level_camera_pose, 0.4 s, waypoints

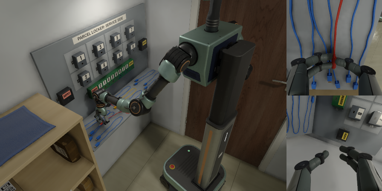R 204 757 1492, -76 18 62, -36 -92 -16, 26, tips 0 -22 145, 12 21 147, -12 21 147. L -332 1005 970, -7 99 -10, 80 0 -60, 5, tips 0 11 130, 12 -12 129, -12 -12 131. Base. Camera 1849, -3 62 78, 100 5 0
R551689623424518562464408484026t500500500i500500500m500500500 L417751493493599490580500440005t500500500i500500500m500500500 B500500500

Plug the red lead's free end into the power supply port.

R551691620427514567472404490027 L421737486498600506550506414000t500480484i500515491m500518489
